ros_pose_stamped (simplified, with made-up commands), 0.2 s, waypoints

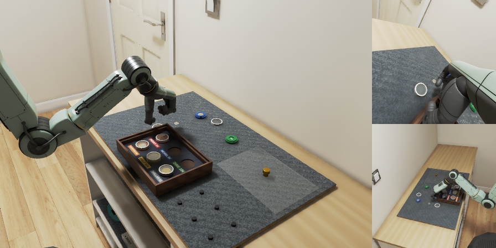R 580 -98 74, 0 -1 -100, 97 25 -1, 28, tips 22 24 129, 22 89 130, 8 53 90, -14 49 80. Base. Camera -34 -903 674, 58 62 -52, 74 -67 1
pose: {position: {x: 0.5804, y: -0.0981, z: 0.0743}, orientation: {x: 0.614, y: 0.789, z: -0.004, w: 0.001}}
gripper: {position: 0.0278}
thumb: {thumb_x: 0.0217, thumb_y: 0.0238, thumb_z: 0.1288}
index: {index_x: 0.0220, index_y: 0.0887, index_z: 0.1302}
middle: {middle_x: 0.0082, middle_y: 0.0529, middle_z: 0.0898}
ring: {ring_x: -0.0135, ring_y: 0.0486, ring_z: 0.0797}
base: {forward: 0.0000, left: 0.0000, turn_left: 0.000}

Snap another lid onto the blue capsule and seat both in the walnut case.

pose: {position: {x: 0.6002, y: -0.0675, z: 0.0363}, orientation: {x: 0.557, y: 0.831, z: 0.000, w: 0.001}}
thumb: {thumb_x: 0.0216, thumb_y: 0.0238, thumb_z: 0.1288}
index: {index_x: 0.0218, index_y: 0.0888, index_z: 0.1302}
middle: {middle_x: 0.0082, middle_y: 0.0529, middle_z: 0.0885}
ring: {ring_x: -0.0136, ring_y: 0.0485, ring_z: 0.0793}
base: {forward: 0.0005, left: 0.0000, turn_left: 0.000}
